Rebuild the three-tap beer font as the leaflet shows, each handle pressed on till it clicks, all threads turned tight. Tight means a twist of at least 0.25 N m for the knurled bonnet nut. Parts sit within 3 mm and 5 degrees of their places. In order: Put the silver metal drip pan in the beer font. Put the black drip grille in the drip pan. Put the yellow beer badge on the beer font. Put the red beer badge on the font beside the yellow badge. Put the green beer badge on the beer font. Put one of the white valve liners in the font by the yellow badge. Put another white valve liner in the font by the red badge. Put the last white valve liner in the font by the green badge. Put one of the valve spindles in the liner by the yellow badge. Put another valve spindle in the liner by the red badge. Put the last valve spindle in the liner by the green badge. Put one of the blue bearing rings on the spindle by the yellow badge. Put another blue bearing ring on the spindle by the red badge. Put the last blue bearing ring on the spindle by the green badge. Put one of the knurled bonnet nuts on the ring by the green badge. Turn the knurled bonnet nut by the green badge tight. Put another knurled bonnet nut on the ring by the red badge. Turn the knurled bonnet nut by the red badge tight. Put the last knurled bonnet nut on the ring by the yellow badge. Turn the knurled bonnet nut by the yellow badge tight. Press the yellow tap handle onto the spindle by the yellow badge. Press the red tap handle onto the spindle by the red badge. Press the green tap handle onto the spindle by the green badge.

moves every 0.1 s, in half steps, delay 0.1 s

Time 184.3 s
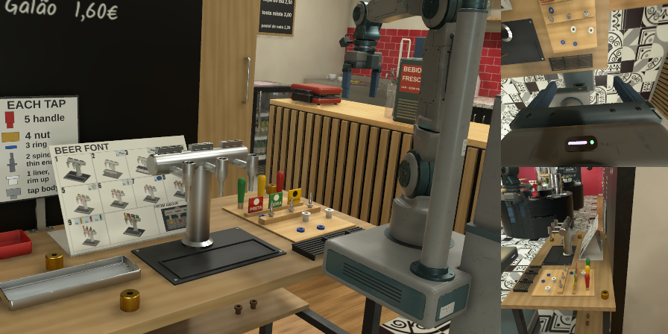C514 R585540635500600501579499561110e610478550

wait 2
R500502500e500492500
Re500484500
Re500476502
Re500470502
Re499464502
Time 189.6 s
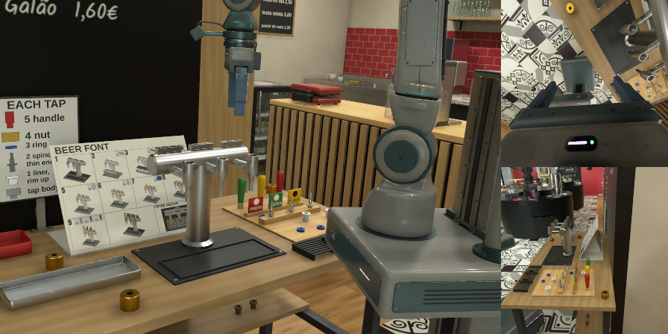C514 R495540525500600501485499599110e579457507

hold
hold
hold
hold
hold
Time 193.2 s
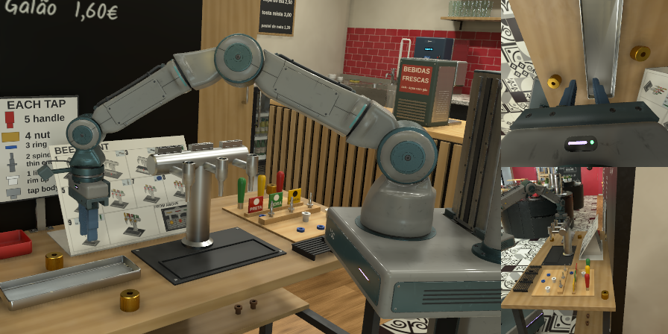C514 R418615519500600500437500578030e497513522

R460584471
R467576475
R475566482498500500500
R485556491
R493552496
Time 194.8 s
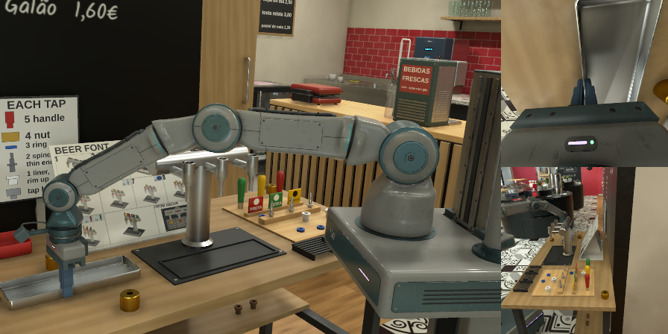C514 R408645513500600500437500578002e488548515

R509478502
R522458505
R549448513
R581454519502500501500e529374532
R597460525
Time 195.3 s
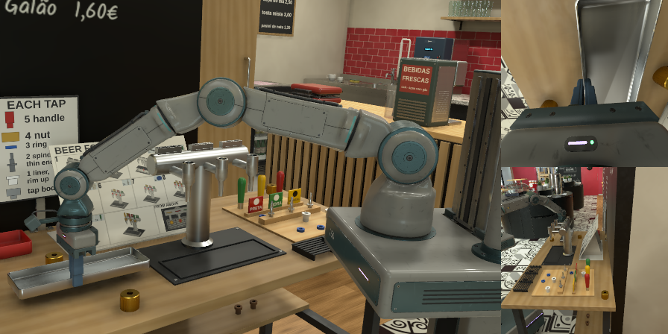C514 R416638514500600499437500578003e489535518

R602468528
R600476530504500499500
R601480532504500501500
R599482533
R599484535
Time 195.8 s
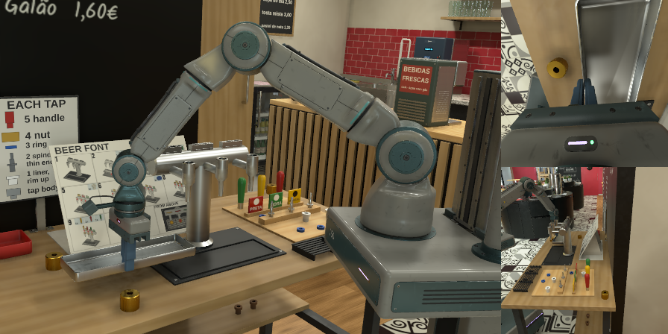C514 R443631522498600501438498578003e500507525

R598488537504500501500
R599490539
R597492542
R597496548502500500500
R593500551502500501500
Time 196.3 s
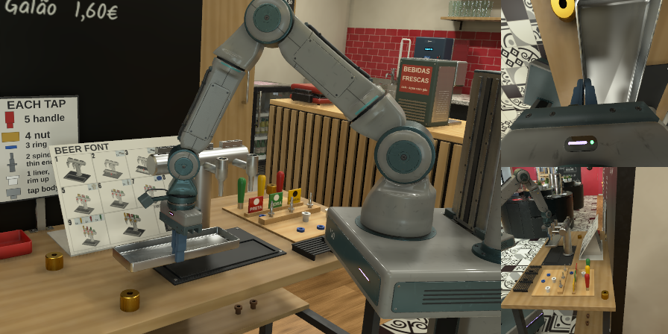C514 R470629532497600502438497578003e511493529

R590504556
R581512566
R568522574504500499500
R542532576
R514536573
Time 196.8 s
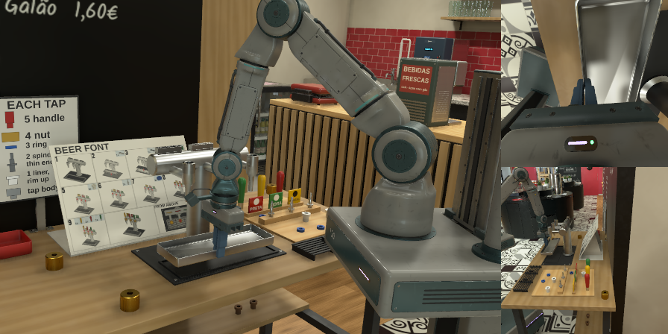C514 R491633548496600503437495578003e518489539

R494532557
R487522538
R490508517502502501500
hold
hold
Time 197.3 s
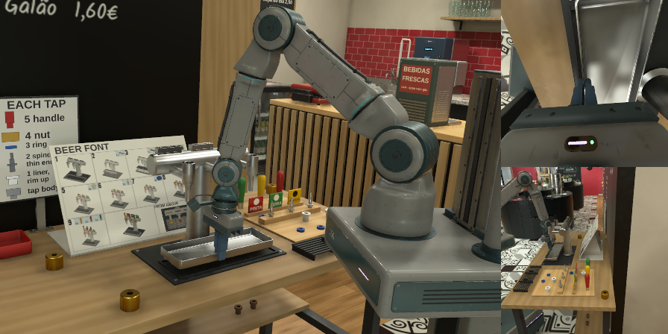C514 R490639559496600503438495578003e517496549

hold
R500498500
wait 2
R500500498
R501502496502498501500
R500506494
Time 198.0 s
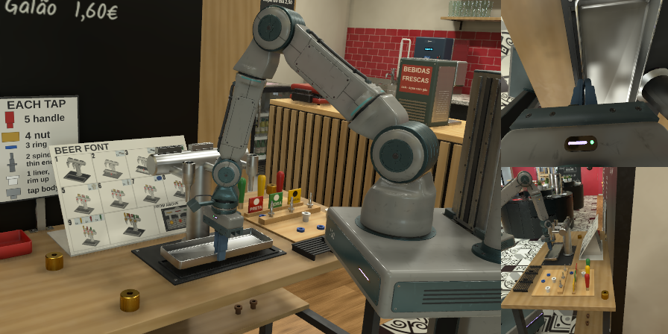C514 R490639559496600503438495578003e517496549

R501508496
R500508498502500500500
R502508500
R504504499
R506500500
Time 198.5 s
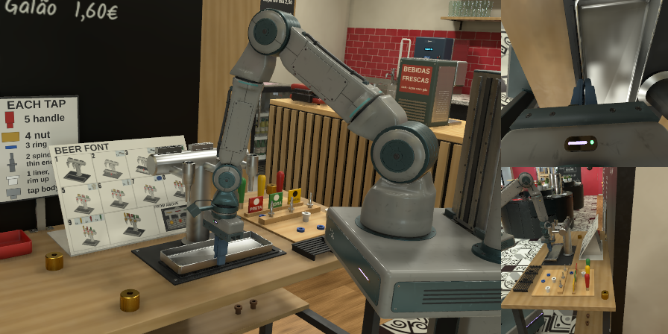C514 R491642558496600504437494578003e515498547

R511498501
R512498499
R508502500499500496500
R506504499496500491500
R502504500
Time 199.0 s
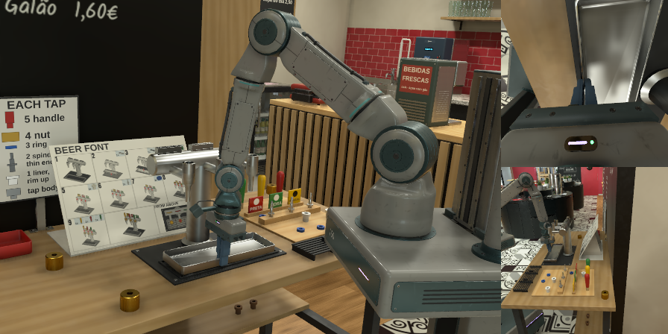C514 R492642558496600503437496578003e515498548

R500506498499500494500
R498506499
hold
R498508499
hold
hold
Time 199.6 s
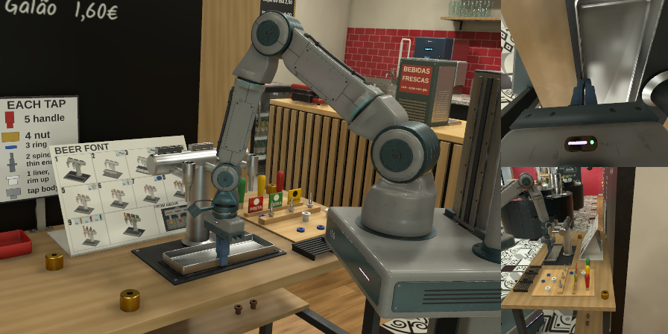C514 R492642558499600501437499578003e516499551

R498486499
R496466499
R494456500505500505500
R494466500506500509500
R494494500
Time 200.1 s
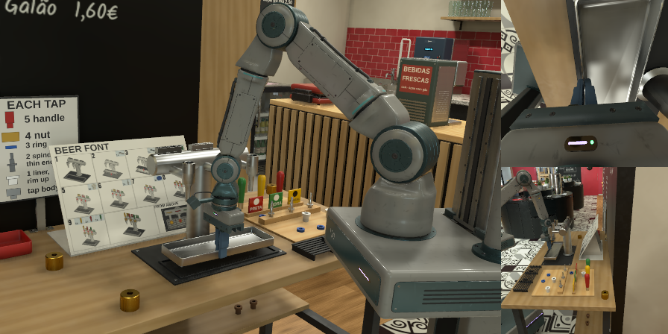C514 R491636558497600502437496578003e519495549

R496518501502500501500
R500518500
hold
hold
R500498502
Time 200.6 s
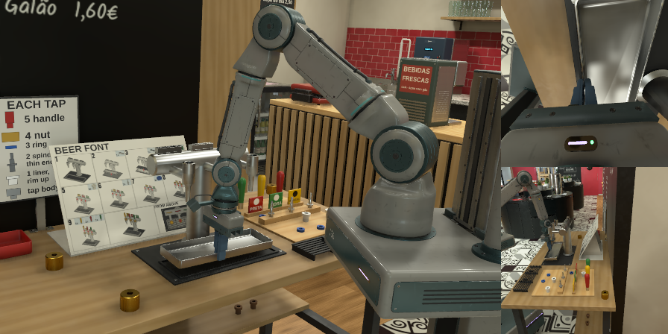C514 R491638558496600503437495578003e517496548

hold
hold
hold
R504496507
R509496512500502498500
R509496510
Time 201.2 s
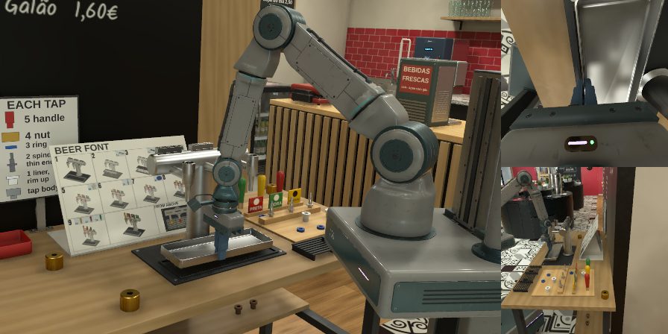C514 R491638559496600503437495578003e517496548

hold
R500498498502498500500
hold
R500498500502500500500
hold
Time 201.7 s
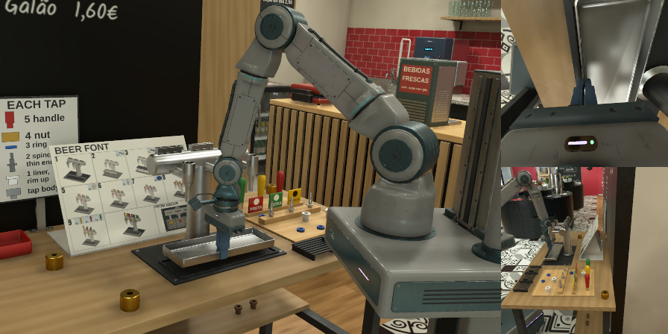C514 R492638559497600503437496578003e518496550

hold
R500500500
R500504500
R498508499501500498500
R498508499
R500508498
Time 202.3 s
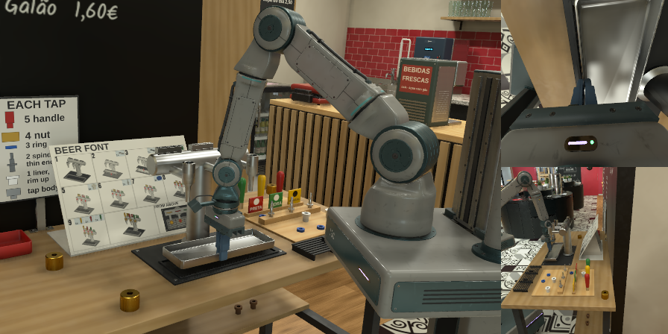C514 R492640559498600503438497578003e517497549

R500508500
R502506500
R504502501
R508498500
R512498499
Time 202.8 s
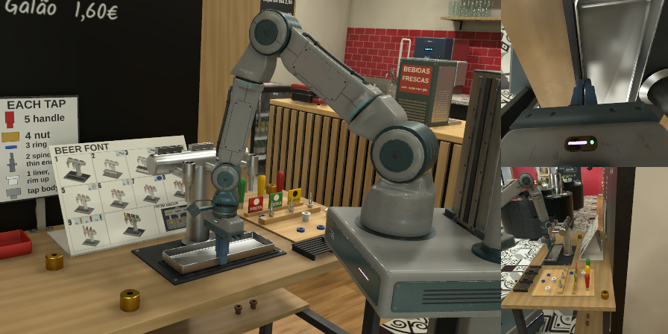C514 R492642559499600503438497578003e515499549

R510500500498500499500
R509502502496500493500
R507504502494502493500
R505506503494502493500
R503504503499500496500
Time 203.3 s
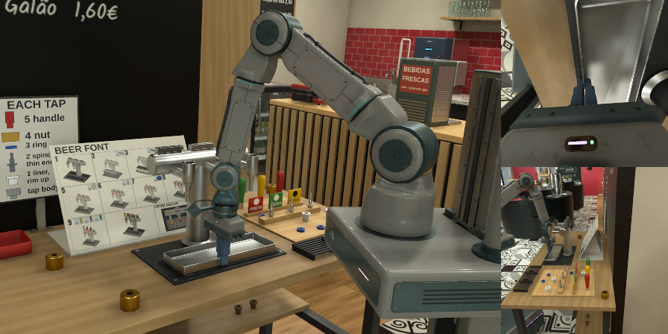C514 R493642558501600500437500578003e517499552

R501502504
hold
hold
hold
R500498500500500500500
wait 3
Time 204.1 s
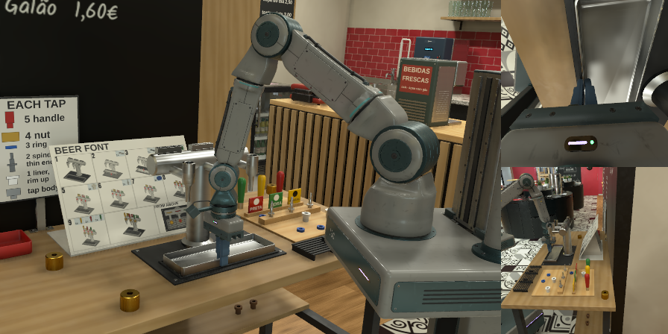C514 R492643559503600500437502578003e517500553

R500498500
hold
hold
hold
R500500500500500500513
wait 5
R506478499
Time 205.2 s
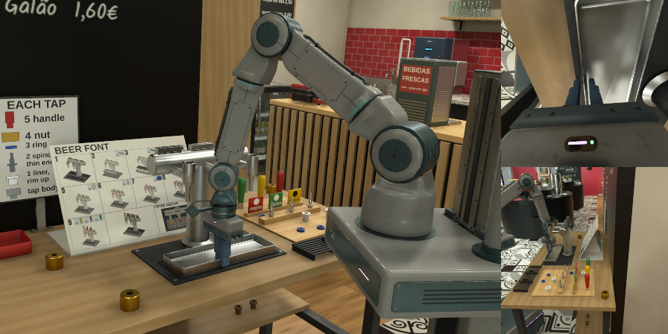C514 R492643559503600500437502578016e516500553

R518454498498502500500
R550448504499512502500
R580454515497524505512
R594464528496538507500
R596470544494548510500
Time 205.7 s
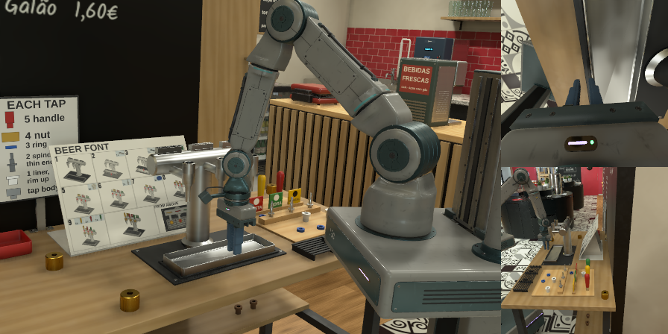C514 R502633559501600499444501583021e526490553

R594476553495554512500
R591478558495558514500
R589480560498560515500
R590482564500562515500
R589484566501564514500
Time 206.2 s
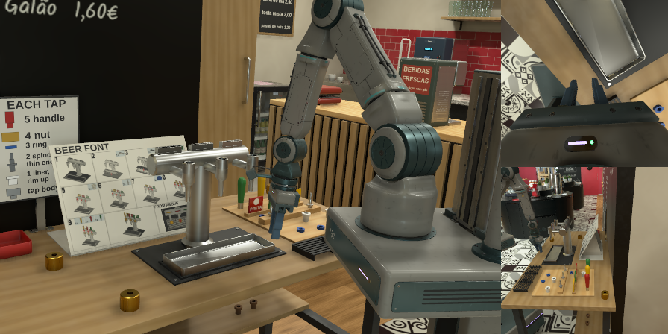C514 R527626573487599498492501600028e554483566

R587486569502564516500
R588488571504562516500
R590488572507560513500
R588490573509558510500
R589492575509554510500
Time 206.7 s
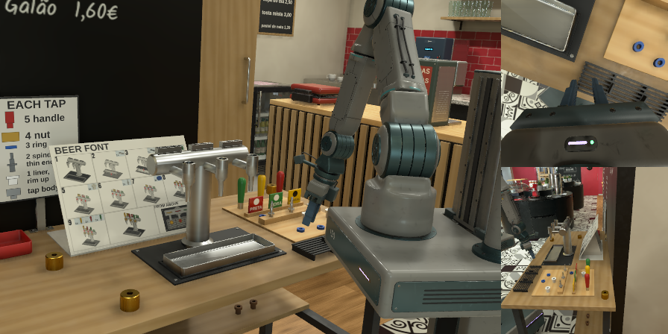C514 R552622591476596512548501588028e584481571

R591494576508548508500
R589498575508538506500
R583504568505522503500
R575508560
R557514546
